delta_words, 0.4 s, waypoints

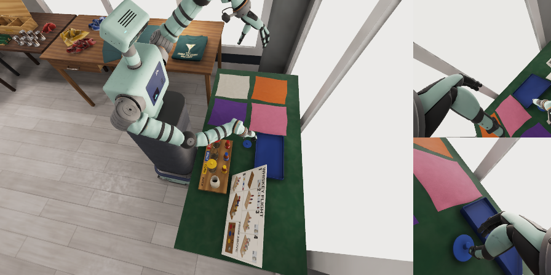R 202 1061 568, 0 100 0, 100 0 -3, 31, tips 13 18 105, 18 61 105, 4 61 105. L 149 469 678, 0 100 0, -97 0 22, 81, tips 13 10 103, 18 -89 104, 3 -90 105. Base. Camera 1129, -5 87 49, 100 6 0

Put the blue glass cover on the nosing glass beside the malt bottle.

R down 45 away 1 tipaway 0 close 1t500500500i500500500m500500500 L away 1 B500500500
